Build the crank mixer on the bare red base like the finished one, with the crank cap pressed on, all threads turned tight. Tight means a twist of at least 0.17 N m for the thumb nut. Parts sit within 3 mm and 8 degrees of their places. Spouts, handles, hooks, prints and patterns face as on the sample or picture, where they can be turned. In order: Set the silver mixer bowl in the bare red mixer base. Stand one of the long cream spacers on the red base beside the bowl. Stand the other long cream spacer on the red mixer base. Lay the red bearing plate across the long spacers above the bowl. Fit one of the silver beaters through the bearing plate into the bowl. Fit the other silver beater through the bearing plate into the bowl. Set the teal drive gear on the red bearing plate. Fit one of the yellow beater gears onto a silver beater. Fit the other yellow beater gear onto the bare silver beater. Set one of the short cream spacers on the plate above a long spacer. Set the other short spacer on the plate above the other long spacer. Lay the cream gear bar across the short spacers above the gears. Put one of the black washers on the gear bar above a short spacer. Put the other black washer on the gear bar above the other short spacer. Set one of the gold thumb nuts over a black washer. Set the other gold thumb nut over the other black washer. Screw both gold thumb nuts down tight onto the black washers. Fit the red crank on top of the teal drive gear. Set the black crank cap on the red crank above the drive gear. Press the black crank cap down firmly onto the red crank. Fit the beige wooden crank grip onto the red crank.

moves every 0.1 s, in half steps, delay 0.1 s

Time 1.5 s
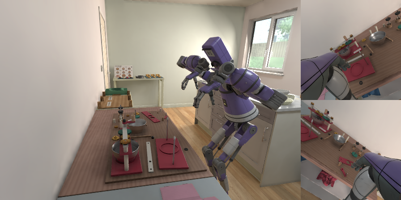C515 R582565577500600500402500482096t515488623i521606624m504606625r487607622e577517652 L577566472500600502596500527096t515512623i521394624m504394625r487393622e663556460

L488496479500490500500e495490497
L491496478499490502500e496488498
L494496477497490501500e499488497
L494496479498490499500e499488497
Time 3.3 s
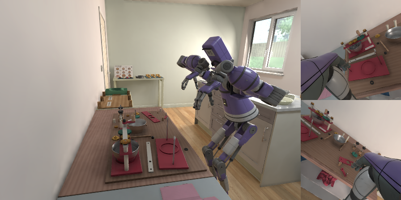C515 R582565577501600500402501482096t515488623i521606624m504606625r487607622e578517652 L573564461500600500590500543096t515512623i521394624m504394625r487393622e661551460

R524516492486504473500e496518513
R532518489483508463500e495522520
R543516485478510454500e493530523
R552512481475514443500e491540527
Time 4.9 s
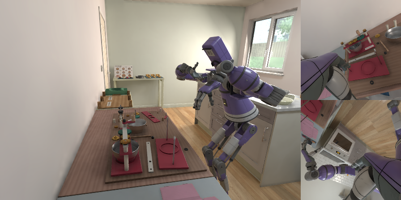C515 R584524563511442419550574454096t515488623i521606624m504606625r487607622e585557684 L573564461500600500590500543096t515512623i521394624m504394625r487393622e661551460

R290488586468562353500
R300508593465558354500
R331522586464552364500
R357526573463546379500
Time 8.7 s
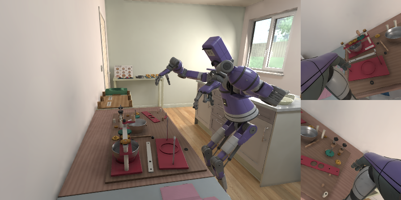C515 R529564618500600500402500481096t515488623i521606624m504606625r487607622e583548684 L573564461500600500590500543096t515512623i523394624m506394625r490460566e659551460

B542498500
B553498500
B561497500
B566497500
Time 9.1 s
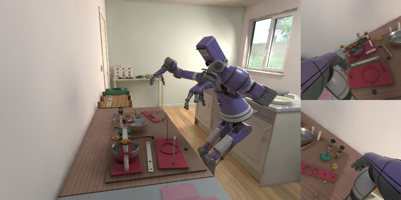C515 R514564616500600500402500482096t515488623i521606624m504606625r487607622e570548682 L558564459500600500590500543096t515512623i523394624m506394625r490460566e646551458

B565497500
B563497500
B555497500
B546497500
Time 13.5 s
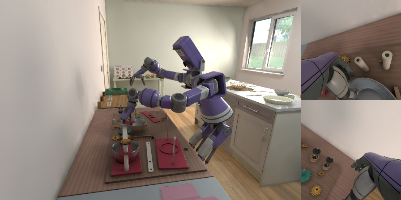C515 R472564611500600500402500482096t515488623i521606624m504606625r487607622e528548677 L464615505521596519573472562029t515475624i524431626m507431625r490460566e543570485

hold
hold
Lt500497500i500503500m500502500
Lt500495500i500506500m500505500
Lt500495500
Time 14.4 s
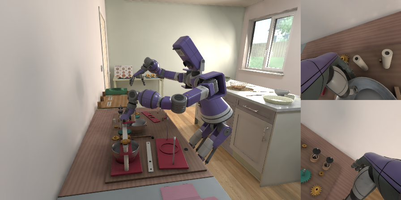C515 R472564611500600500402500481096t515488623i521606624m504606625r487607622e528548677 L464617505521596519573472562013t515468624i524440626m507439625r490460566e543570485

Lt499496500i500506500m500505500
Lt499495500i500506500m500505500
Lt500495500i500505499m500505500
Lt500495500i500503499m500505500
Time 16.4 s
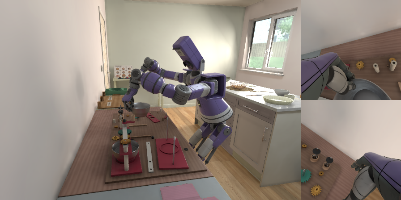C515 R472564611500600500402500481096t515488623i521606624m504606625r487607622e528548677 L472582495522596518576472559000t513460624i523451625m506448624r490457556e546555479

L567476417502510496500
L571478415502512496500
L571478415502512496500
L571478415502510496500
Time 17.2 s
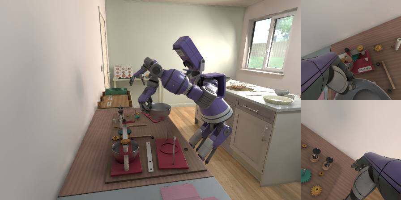C515 R472564611500600500402500481096t515488623i521606624m504606625r487607622e528548677 L502573459527595516584469545000t514460624i523451625m506448624r490457556e576552458

L560522427502510496500
L543542448501506498500
L528554465
L513562482
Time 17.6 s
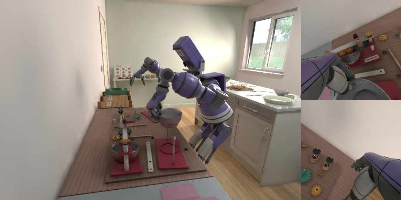C515 R472564611500600500402500481096t515488623i521606624m504606625r487607622e528548676 L512580447529595515586468540000t514459624i523451625m506448624r490457556e588555454

L507566490
L504568497
L503570499
L500568500
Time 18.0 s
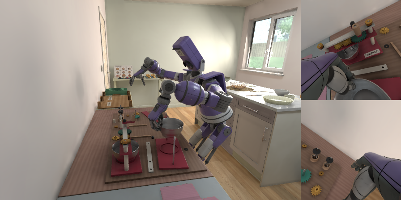C515 R472564611500600500402500482096t515488623i521606624m504606625r487607622e528548677 L513594446529595515585468541000t514459624i523451625m506448624r490457556e593558454

L500568500
L500560500
L500550500
L500528500
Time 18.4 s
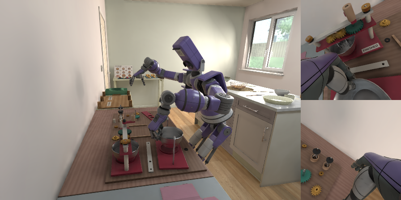C515 R472564611500600500402500481096t515488623i521606624m504606625r487607622e528548676 L513605446529595515585468541000t514460624i523451625m506448624r490457556e594560454

L500510500
hold
hold
L499498506497502501500
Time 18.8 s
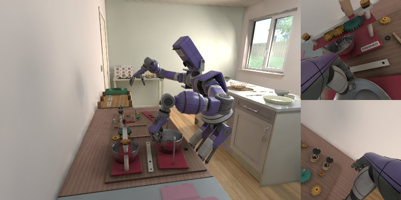C515 R472564611500600500402500482096t515488623i521606624m504606625r487607622e528548676 L513608446529595515585468541000t514460624i523451625m506448624r490457556e595560454

L497498510495502502500
L497498512493502501500
L497498510495502502500
hold
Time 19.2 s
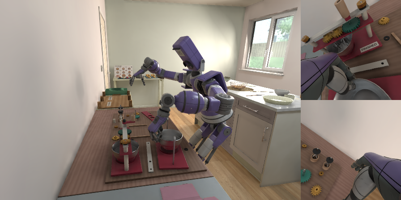C515 R472564611500600500402500482096t515488623i521606624m504606625r487607622e528548676 L512608448528596510587471541000t514460624i523451625m506448624r490457556e595560454

L499498502
hold
Li494521489
L500500500
L500506500
L499510502
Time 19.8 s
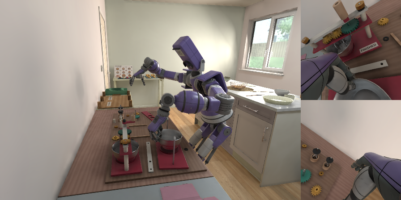C515 R472564611500600500402500481096t515488623i521606624m504606625r487607622e528548676 L512608448527596510587471540000t514459624i524451625m506448624r490457556e595560454

L499514502
L500514500
L500514500
L500512500
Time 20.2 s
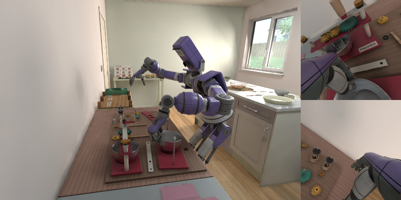C515 R472564611500600500402500481096t515488623i521606624m504606625r487607622e528548676 L512610448527596510587471540000t514460624i524451625m506448624r490457556e595561454

L500512500
L500512500
L500508500
hold
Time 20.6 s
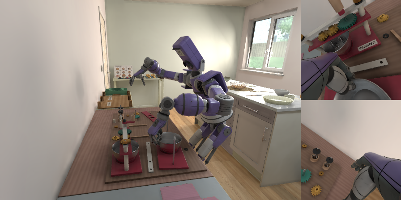C515 R472564611500600500402500481096t515488623i521606624m504606625r487607622e528548676 L512613448527596510587471540000t514460624i524451625m506448624r490457556e595562454

hold
L500500500t507469485i495517492m499514493
Lt502489496i498506498m500505498
Lt500501500i500499500m499500500
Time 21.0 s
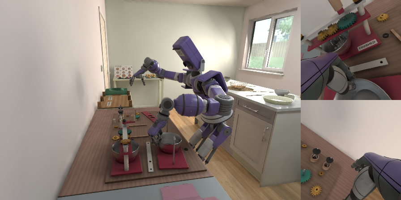C515 R472564611500600500402500482096t515488623i521606624m504606625r487607622e528548676 L512614448527596510587471540000t514460624i523450626m507448625r490457556e595562454

L500500500500500500500i500499500m499499500
Lt500500499i500497500m500498499
Lt500500499i500496500m500497499
Lt501504499i501491500m500494500r500501502
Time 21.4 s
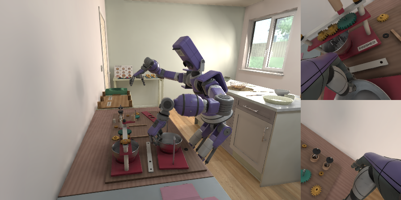C515 R472564611500600500402500482096t515488623i521606624m504606625r487607622e528548676 L512614448527596510587471540001t513464624i523450625m506446624r490457556e595562454

Lt502511500i502483498m500488501r500501505
Lt502514500i500480499m500487501r500501505
Lt501508501i500487500r500501506
Lr500501505
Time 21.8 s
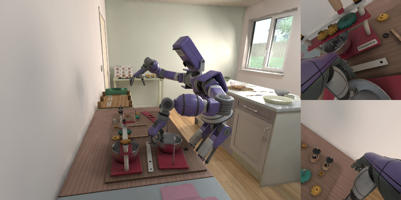C515 R472564611500600500402500481096t515488623i521606624m504606625r487607622e528548676 L512614448527596510587471540030t515476624i524431625m506432625r490459562e595562454

Lr500501504
Li500501500
hold
hold
L500476500e503486499
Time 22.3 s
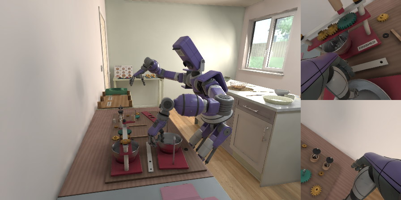C515 R472564611500600500402500481096t515488623i521606624m504606625r487607622e528548676 L512614448527596510587471540030t515476625i524431625m506431625r490460566e595562454

L500450500
L500428500
L502422501500500500500
L500412500
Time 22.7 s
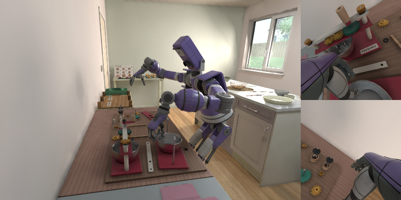C515 R472564611500600500402500482096t515488623i521606624m504606625r487607622e528548677 L512603448527596510587471541030t515476625i524431625m506431625r490460566e595559453

L497410501
L491408509
L481416520500502500500
L460432541500508504500
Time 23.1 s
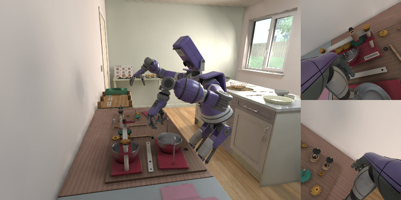C515 R472564611500600500402500482096t515488623i521606624m504606625r487607622e528548677 L510582450526596510587472540030t515476625i524431625m506431625r490460566e589555454

L441456560498516508500
L430482575499520511500
L423498580498520513500e441500520
L420508581498520513500
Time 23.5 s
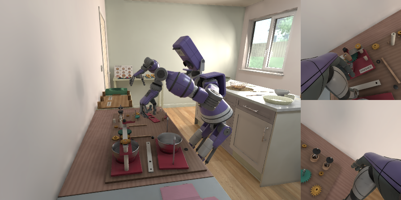C515 R472564611500600500402500482096t515488623i521606624m504606625r487607622e528548677 L497577464521598506593478529030t515476625i524431625m506431625r490460566e577555458

L422510582499520511500
L422512582499520511500
L421512584499520511500
L422510582500520513500
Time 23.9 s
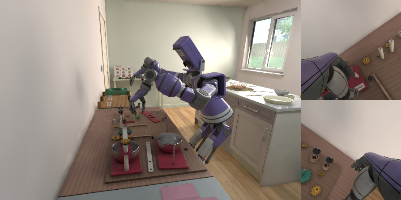C515 R472564611500600500402500482096t515488623i521606624m504606625r487607622e528548676 L480579480514599503598485516030t515476625i524431625m506431625r490460566e563557464

L422510582500520513500
L424510578498518513500
L422512582498520513500e442498550
L424520578498520513500
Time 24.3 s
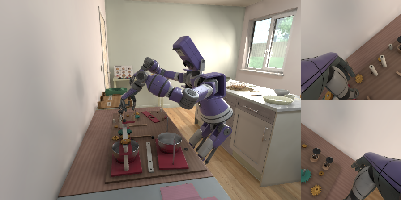C515 R472564611500600500402500482096t515488623i521606624m504606625r487607622e528548676 L466581495507600501600493504030t515476625i524431625m506431625r490460566e554559471

L432530571500520513500
L448546555500514509500
L466556532500506504500
L483558516
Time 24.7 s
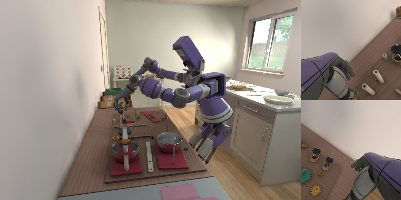C515 R472564611500600500402500482096t515488623i521606624m504606625r487607622e528548677 L452590508501600500600499492030t515476625i524431625m506431625r490460566e544562482

L493550505
L499530502
hold
hold
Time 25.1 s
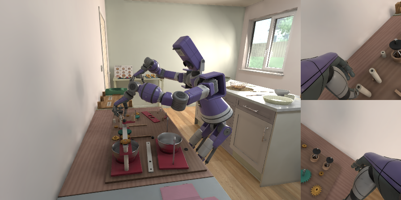C515 R472564611500600500402500481096t515488623i521606624m504606625r487607622e528548677 L451597509500600500600500492030t515476625i524431625m506431625r490460566e544565483

hold
L501520498499500502500
L501540498
L501546498
L500536500
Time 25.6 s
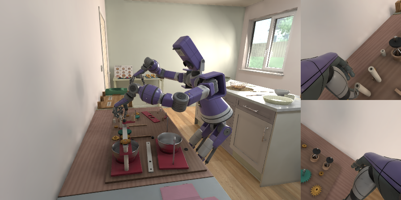C515 R472564611500600500402500482096t515488623i521606624m504606625r487607622e528548677 L451602509500600500600500492030t515476625i524431625m506431625r490460566e545568483

L500530500
L500526500
L500516500
hold
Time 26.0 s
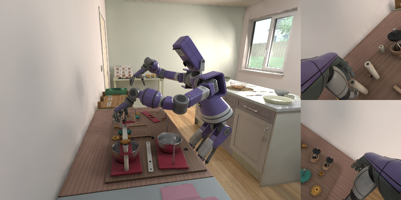C515 R472564611500600500402500482096t515488623i521606624m504606625r487607622e528548677 L451607509500600500600500492030t515476625i524431625m506431625r490460566e545571483

hold
L500500500t500496499i500502500m500502500
Lt500494499i500504500m500504500
Lt500495500m500504500
Li500504500m500504500
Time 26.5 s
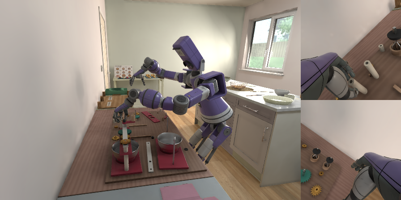C515 R472564611500600500402500482096t515488623i521606624m504606625r487607622e528548677 L451608509499600500600500492025t515473624i524433625m506433625r490460566e546571483

Lt500497500i500504500m500504500
Lt500496500i500504500m500504500
Li500504500m500504500
Lt500496500i500504500m500504500
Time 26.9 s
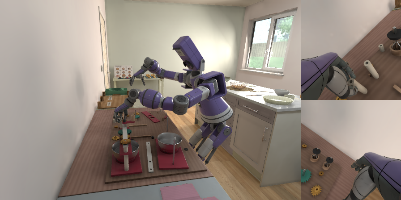C515 R472564611500600500402500481096t515488623i521606624m504606625r487607622e528548677 L451608509500600500600500492015t515468624i524438625m506439625r490460566e546571483

Lt500501500i500499500m500505500
Lt500496499i500501499m500501499
Lt501489497i499504499m500503498r500500498
Lt501486496i499506499m500503498r500500497
